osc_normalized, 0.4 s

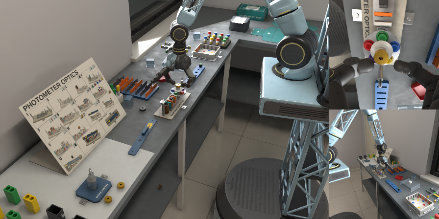R 549 -44 69, 0 0 -100, 98 -18 0, 34, tips 0 -30 158, 30 122 159, 0 27 160, -30 124 157. Base. Camera 255 1297 888, 22 -79 -58, -97 -25 -1

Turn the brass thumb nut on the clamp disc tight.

[0.073, 0.204, 0.001, 0.000, 0.000, 0.000, 0.58, 0.000, 0.006, -0.001, 0.000, 0.000, 0.000, 0.000, 0.000, 0.000, 0.000, -0.001, -0.008, -0.003, 0.000, 0.000]
